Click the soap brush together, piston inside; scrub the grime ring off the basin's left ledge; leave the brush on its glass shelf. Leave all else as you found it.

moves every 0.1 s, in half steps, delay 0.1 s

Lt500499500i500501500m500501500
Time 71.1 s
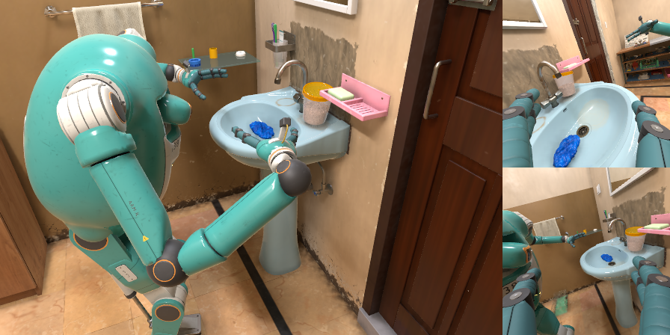C532 R505611454479507598596522519126t500425646i512574647m488574647e455644379 L460627600583507444446539425126t500575645i512426647m488426647e354602589

L499498506498496500500t500491500i500509500m500509500
L499496515494490501500t500488500i500512500m500512500
L500494525488482501500t500489500i500511500m500511500
L500490535482476500500t500492500i500511500m500511500
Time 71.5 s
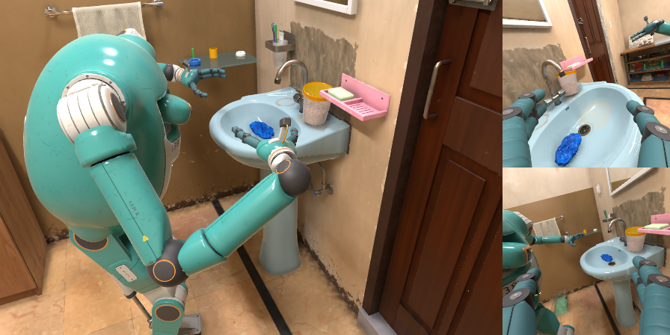C532 R505611454479507598596522519126t500425646i512574647m488574647e455644379 L460627602585506448450536421112t500565646i512436647m488436647e353602588

L500488541480470501500t500493500i500511500m500511500
L500488541480468503500t500494500i500511500m500511500
L500486541480470503500t500494500i500511500m500511500
L500486543480470503500t500494500i500511500m500511500
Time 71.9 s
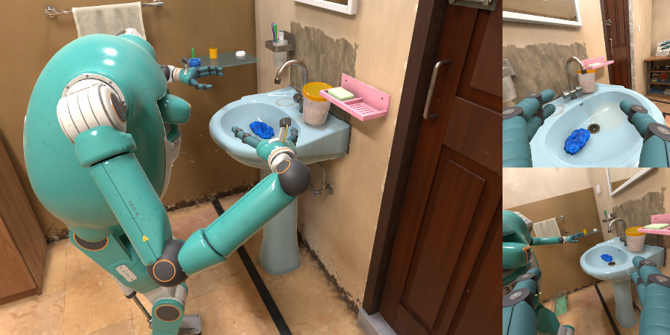C532 R505611454479507598596522519126t500425646i512574647m488574647e455644379 L460624612595500470471521407089t500556646i512450647m488450647e349602583

L500488543480470501500t500493500i500511500m500511500
L500488541480468501500t500492500i500511500m500511500
L500486541480468503500t500491500i500505500m500505500
L502486541480470503500t500491500i500505500m500505500
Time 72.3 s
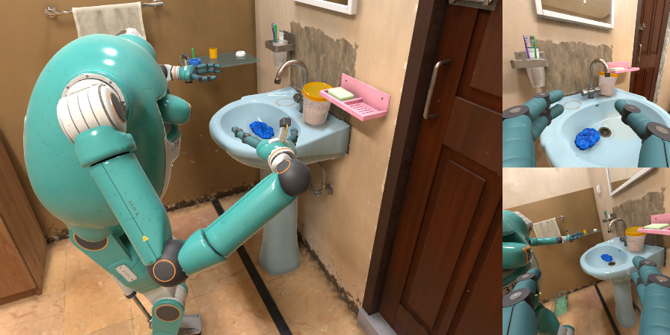C532 R505611454479507598596522519126t500425646i512574647m488574647e455644379 L460621621600499490490507401071t500549646i512461647m488461647e347602581

L502486541480470503500t500491500
L500486541482470502500t500491500
L497484540482470502500t500492499i500510499m500510499e488482495
L494484536481470505500t500497500i500501500m500501500e489474498
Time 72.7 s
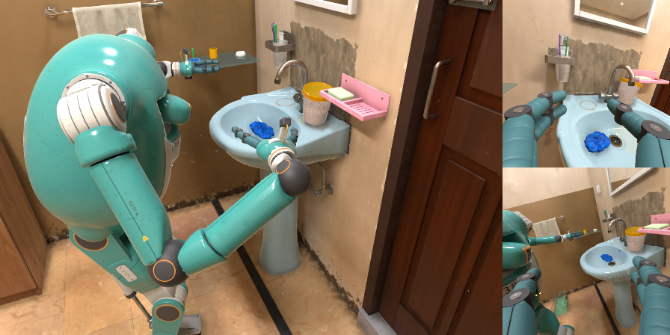C532 R505611454479507598596522519126t500425646i512574647m488574647e455644379 L460618630599501512512493401057t500538646i512464647m488464647e345600578

L492486535481470507500t500499500e489474497
L490486533483470506500e491478496
L487486530483470506500i500498500m500498500e490480494
L484484529483470508500
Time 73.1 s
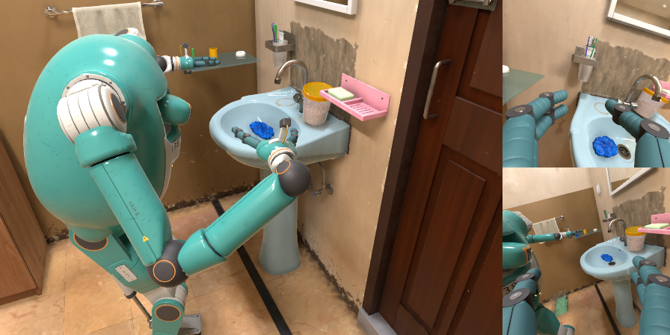C532 R505611454479507598596522519126t500425646i512574647m488574647e455644379 L458615638594508533534481408053t500536646i512466647m488466647e342595578

L479486526484470510500
L477484524484470512500
L475486523482472513500e492490494
L474486521483472514500e495498495
